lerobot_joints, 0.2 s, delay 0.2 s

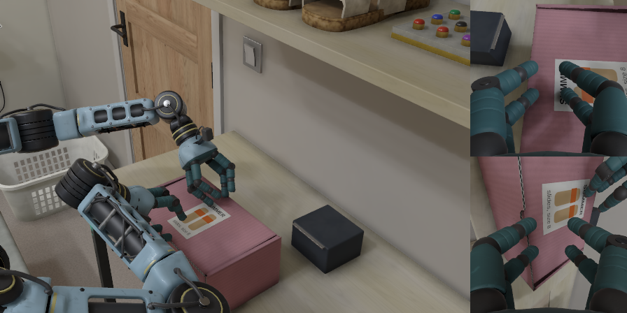R joints 66 28 -72 132 31 -111 83, 446 -58 1070, 69 -3 -72, 72 -1 69, 32, tips 19 -20 131, 19 28 131, -19 28 131, -19 -20 131. L joints 73 17 -63 60 -75 68 -148, 597 -34 1062, 2 -77 -64, -100 -1 -2, 21, tips 18 19 131, 19 -19 131, -19 -20 132, -19 23 133. Torso joints 747. Base. Camera 34 -775 1741, 54 66 -53, 77 -63 0
{"right_j1.pos": 65.6, "right_j2.pos": 28.5, "right_j3.pos": -71.6, "right_j4.pos": 132.3, "right_j5.pos": 30.9, "right_j6.pos": -110.7, "right_j7.pos": 82.9, "right_grip.pos": 29, "right_thumb_x.pos": 18.5, "right_thumb_y.pos": -20.4, "right_thumb_z.pos": 131.4, "right_index_x.pos": 18.6, "right_index_y.pos": 28.2, "right_index_z.pos": 130.9, "right_middle_x.pos": -18.6, "right_middle_y.pos": 28.0, "right_middle_z.pos": 130.8, "right_ring_x.pos": -18.6, "right_ring_y.pos": -20.2, "right_ring_z.pos": 130.6, "left_j1.pos": 72.9, "left_j2.pos": 17.3, "left_j3.pos": -63.4, "left_j4.pos": 59.9, "left_j5.pos": -75.0, "left_j6.pos": 68.5, "left_j7.pos": -147.9, "left_grip.pos": 19, "left_thumb_x.pos": 18.4, "left_thumb_y.pos": 18.7, "left_thumb_z.pos": 130.9, "left_index_x.pos": 18.6, "left_index_y.pos": -19.0, "left_index_z.pos": 131.4, "left_middle_x.pos": -18.6, "left_middle_y.pos": -19.7, "left_middle_z.pos": 131.5, "left_ring_x.pos": -18.6, "left_ring_y.pos": 23.3, "left_ring_z.pos": 133.0, "t1.pos": 746.9, "forward.pos": 0.0, "left.pos": 0.0, "turn_left.pos": 0.0}

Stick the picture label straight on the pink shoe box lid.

{"right_j1.pos": 75.6, "right_j2.pos": 40.2, "right_j3.pos": -71.5, "right_j4.pos": 139.4, "right_j5.pos": 44.9, "right_j6.pos": -109.9, "right_j7.pos": 90.3, "right_grip.pos": 39, "right_thumb_x.pos": 18.5, "right_thumb_y.pos": -30.2, "right_thumb_z.pos": 131.1, "right_index_x.pos": 18.6, "right_index_y.pos": 30.2, "right_index_z.pos": 130.8, "right_middle_x.pos": -18.6, "right_middle_y.pos": 30.0, "right_middle_z.pos": 130.7, "right_ring_x.pos": -18.6, "right_ring_y.pos": -30.3, "right_ring_z.pos": 130.7, "left_j1.pos": 73.7, "left_j2.pos": 12.5, "left_j3.pos": -64.6, "left_j4.pos": 57.3, "left_j5.pos": -76.4, "left_j6.pos": 66.2, "left_j7.pos": -146.4, "left_grip.pos": 19, "left_thumb_x.pos": 18.4, "left_thumb_y.pos": 18.9, "left_thumb_z.pos": 131.0, "left_index_x.pos": 18.6, "left_index_y.pos": -18.7, "left_index_z.pos": 131.5, "left_middle_x.pos": -18.6, "left_middle_y.pos": -18.9, "left_middle_z.pos": 130.6, "left_ring_x.pos": -18.6, "left_ring_y.pos": 20.0, "left_ring_z.pos": 131.0, "t1.pos": 747.9, "forward.pos": 0.0, "left.pos": -0.1, "turn_left.pos": 0.0}
